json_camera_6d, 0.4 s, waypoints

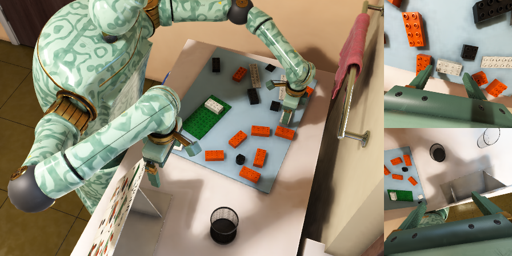R -62 81 945, 2 58 82, -38 76 -53, 110. L 345 -56 1413, 2 58 82, 39 -75 53, 75. Base. Camera 1868, -2 -58 -82
{"right": {"position": [-0.062, 0.081, 0.945], "rotation": [0.924, 0.300, -0.238, -0.382, 0.759, -0.527], "gripper": 0.110}, "left": {"position": [0.345, -0.056, 1.413], "rotation": [-0.919, -0.314, 0.240, 0.395, -0.753, 0.527], "gripper": 0.075}, "base": [0.000, 0.000, 0.000]}

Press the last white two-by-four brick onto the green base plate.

{"right": {"position": [-0.062, 0.081, 0.945], "rotation": [0.924, 0.300, -0.238, -0.382, 0.759, -0.527], "gripper": 0.110}, "left": {"position": [0.345, -0.056, 1.417], "rotation": [-0.919, -0.312, 0.242, 0.395, -0.754, 0.525], "gripper": 0.075}, "base": [0.000, 0.000, 0.000]}
